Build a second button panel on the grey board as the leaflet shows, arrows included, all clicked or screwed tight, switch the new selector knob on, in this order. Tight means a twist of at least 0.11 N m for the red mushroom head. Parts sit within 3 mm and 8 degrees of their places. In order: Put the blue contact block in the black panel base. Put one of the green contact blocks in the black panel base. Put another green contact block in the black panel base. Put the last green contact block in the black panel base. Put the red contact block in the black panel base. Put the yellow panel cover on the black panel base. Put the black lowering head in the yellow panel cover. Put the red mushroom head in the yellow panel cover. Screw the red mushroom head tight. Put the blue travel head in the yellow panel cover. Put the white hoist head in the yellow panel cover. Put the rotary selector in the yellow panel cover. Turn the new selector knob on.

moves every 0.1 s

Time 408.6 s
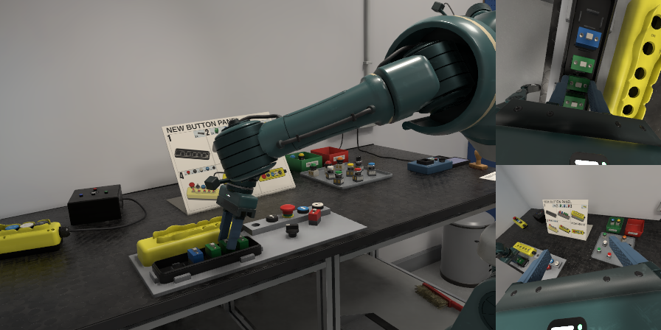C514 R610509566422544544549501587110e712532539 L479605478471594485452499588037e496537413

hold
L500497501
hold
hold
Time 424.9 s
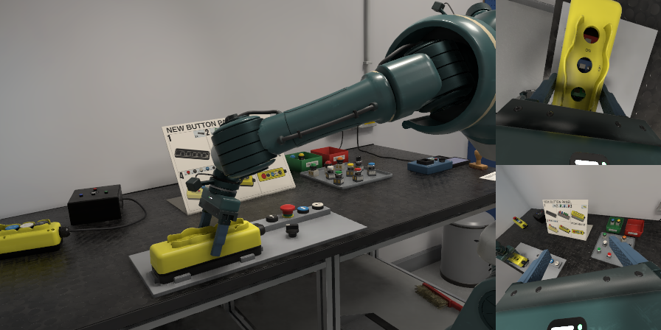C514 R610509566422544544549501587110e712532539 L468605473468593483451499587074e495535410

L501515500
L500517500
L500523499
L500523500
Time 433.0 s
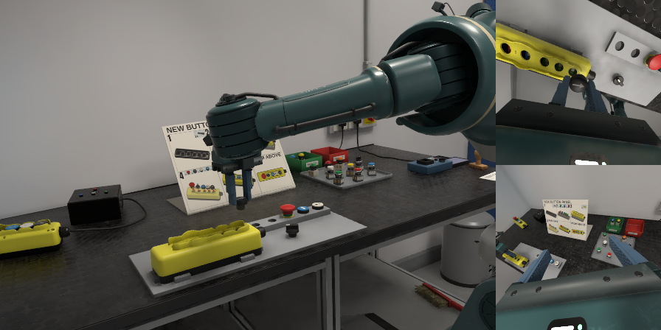C514 R610509566421544544549501587110e712532539 L488583485499600501582500557032e493528410

L496522490499511500500
L498527496500504500500
L500520500500501500500
L500507500
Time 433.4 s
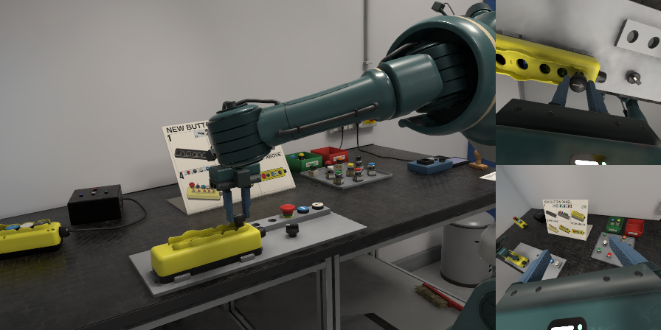C514 R610509566421544544549501587110e712532539 L487592482500600500588500548032e494530408

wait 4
L500500500
hold
hold
L500506500
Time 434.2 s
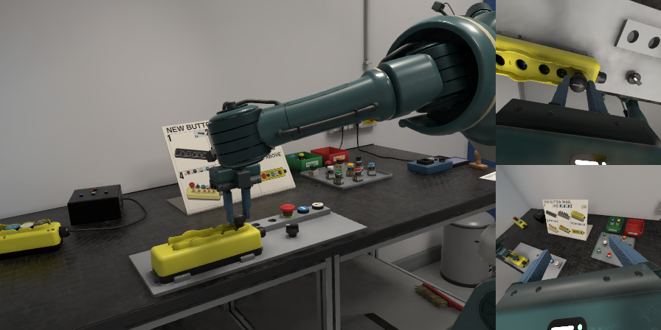C514 R610509566421544544549501587110e712532539 L487592482499600500588500548032e494530408

L500512501
L500515501
L500515500
L500518500
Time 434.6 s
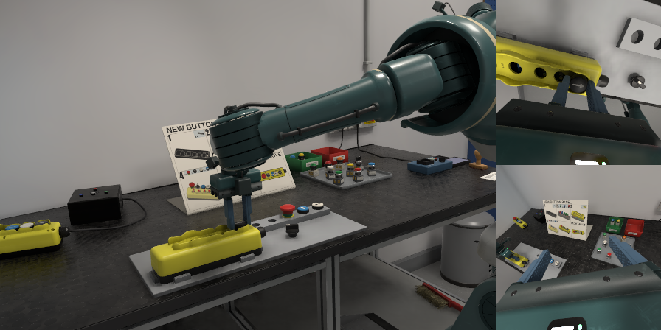C514 R610509566421544544549501587110e712532539 L487596483499600500588500548032e494532409

L500519500e501504502
L500516500e500500501
L500515499e500501501
L500510499e501504498
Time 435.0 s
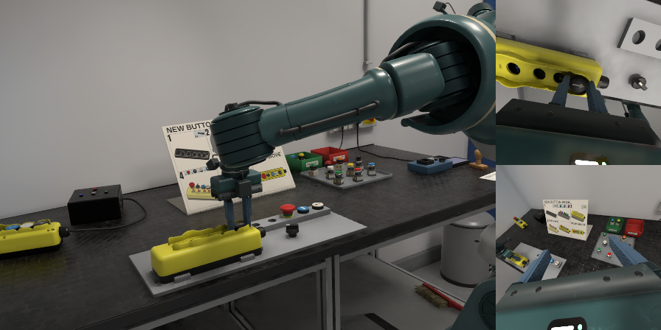C514 R611509566421543544549501587110e712532539 L487597483499600501588501548032e494531409

L500504499e501503498
L500499499e500499499
L500494500
L500493500
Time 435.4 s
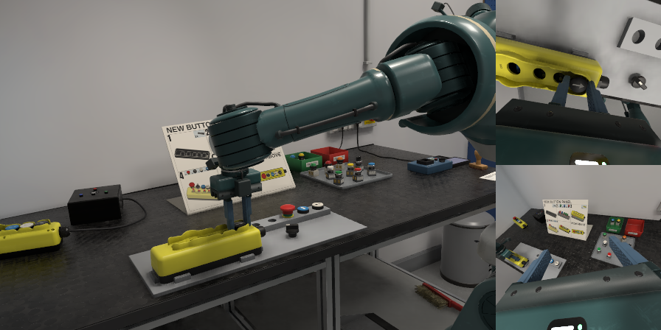C514 R610509566422544544549501587110e712532539 L487596483500600500588500548032e494531409

hold
hold
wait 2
L501502500
L501507500
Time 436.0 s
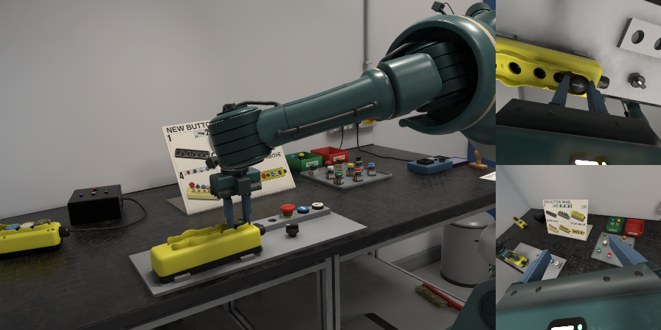C514 R610509566422544544549501587110e712532539 L487596483499600500588500548032e494531408

L501510500
L500510500
L500511500
L500510500
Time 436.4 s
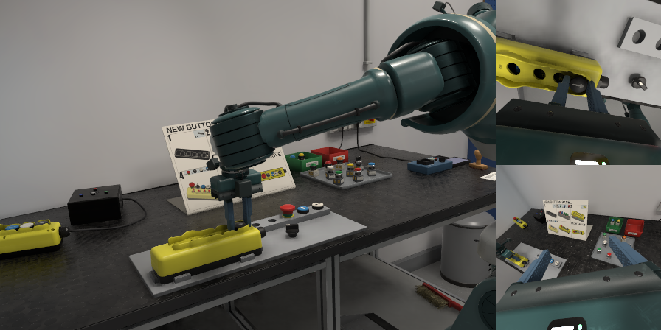C514 R611509566421544544549501587110e712532539 L487597483499600501588501548032e494531409

L500506500
L500501500500501499510
L500500500500501499507
L500500500500500500500
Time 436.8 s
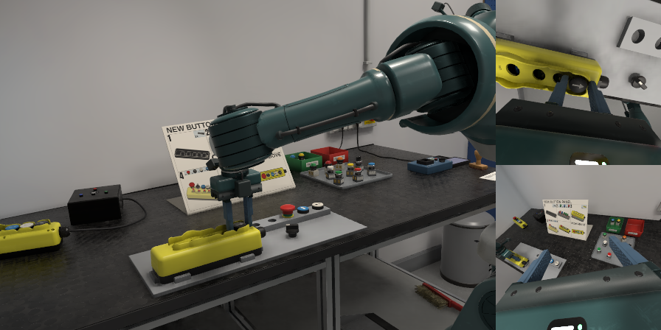C514 R610509566422544544549501587110e712532539 L487597483500600500588500548041e494531409

hold
hold
hold
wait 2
L500487500
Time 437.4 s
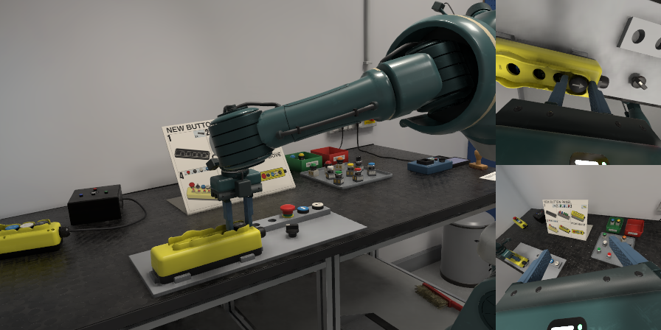C514 R610509566421544544549501587110e712532539 L487597483500600500588500548039e494531409

L502475503500498500517
L510478517500492500500
L521490531500485500500
L526499539500481500500
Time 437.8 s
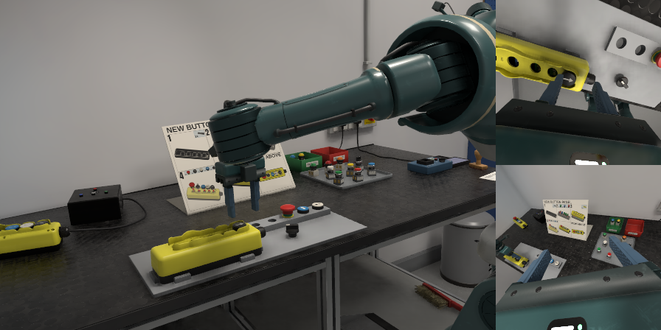C514 R610509566421544544549501587110e712532539 L492590489500600500582500558056e494530414

L527503540500481500500
L527505540500481500500
L527506540500480500500
L526505540501480500500
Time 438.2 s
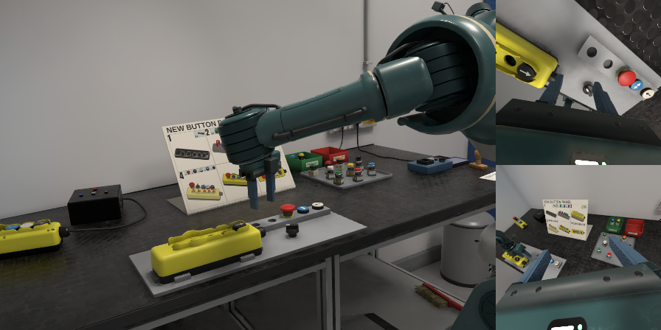C514 R610509566422544544549501587110e712532539 L503591506500600500562500579056e497535431

L527505540501481500500
L527505540500481500500
L526506538500481500500
L521510531501484500500
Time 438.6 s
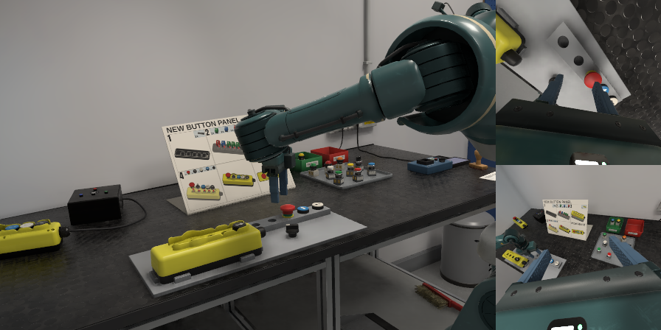C514 R610509566422544544549501587110e712532539 L515593522500600500537500593056e504538448

L515513522501489500500
L508510511500494500500
hold
hold
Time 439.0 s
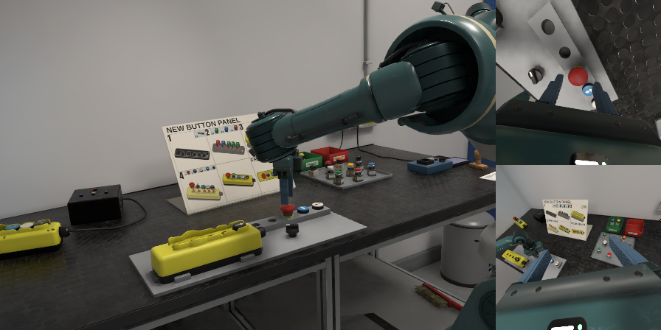C514 R610509566422544544549501587110e712532539 L519597528500600501527500596056e508540454

hold
hold
hold
L500507500
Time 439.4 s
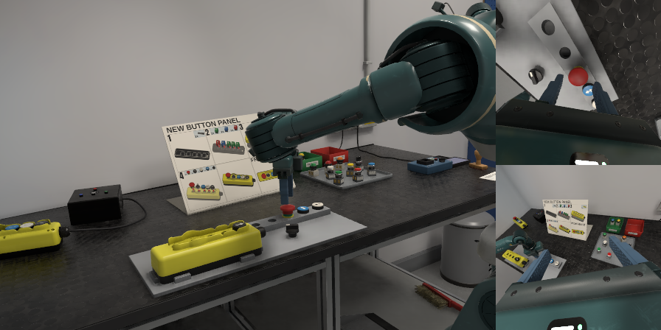C514 R610509566421544544549501587110e712532539 L519597528500600501527499596056e508540453

L500514499
L500517499
L500515500
L500510500
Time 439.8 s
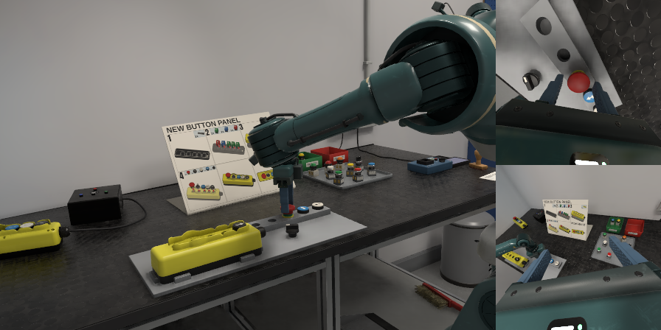C514 R610509566421544544549501587110e712532539 L519604528500600501527499596056e509542453

hold
hold
L500500500500501500474
hold
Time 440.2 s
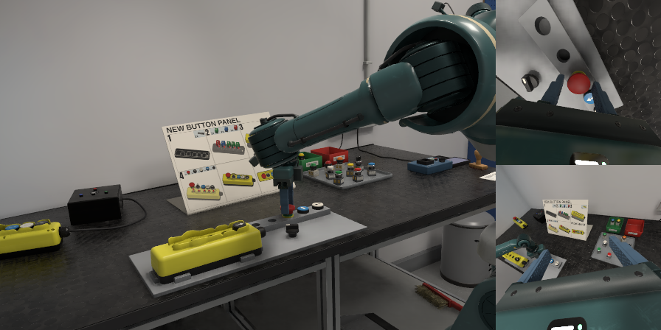C514 R610509566421544544549501587110e712532539 L519604528500600501528499596048e509543453

hold
hold
hold
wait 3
L500488500
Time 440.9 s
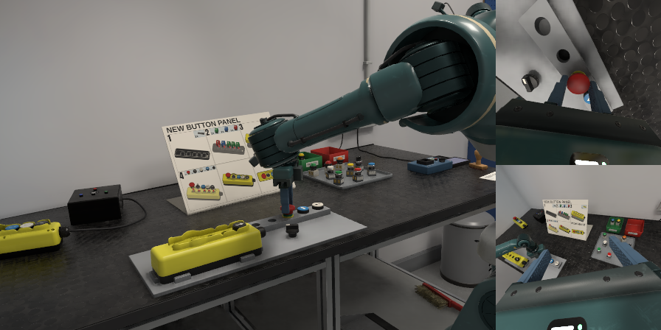C514 R610509566421544544549501587110e712532539 L519604528500600501528499596040e509543453

L498476498
L488472488
L477475477
L468480469
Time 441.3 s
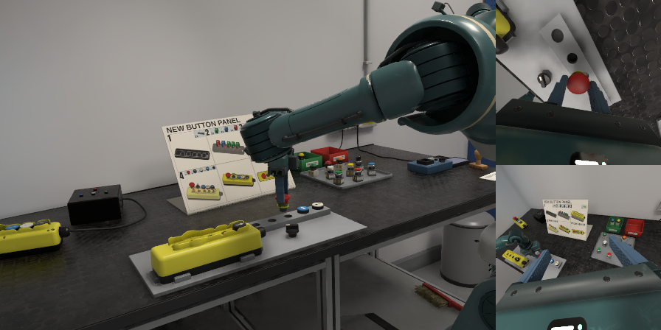C514 R610509566421544544549501587110e712532539 L514594523499600501528499596040e504538448

L465484465
L464487464
L464488464e486487464
L464488464
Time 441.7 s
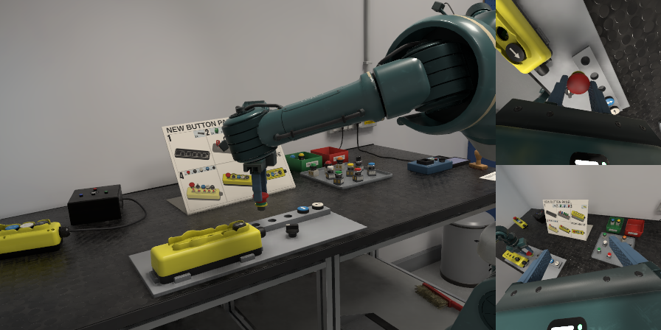C514 R610509566421544544549501587110e712532539 L499588509500600501528499596040e497534433

L464487464
L465486464
L465487464
L464487464
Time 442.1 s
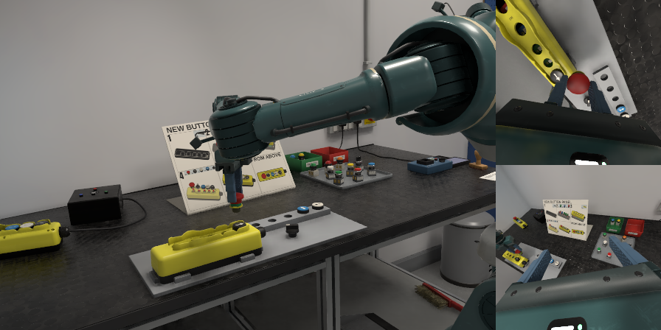C514 R610509566421544544549501587110e712532539 L484582494500600501528499596040e494529419

L464487464
L464487464500499501500
L464488464
L464489464499500501500
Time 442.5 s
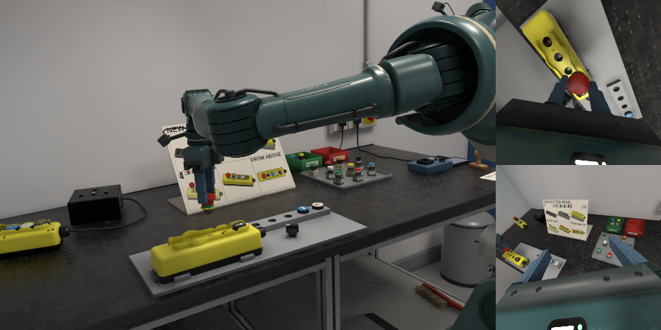C514 R610509566421544544549501587110e712532539 L468577479499600501527499596040e493526407

L465493464
L469508469
L474524474
L485531484
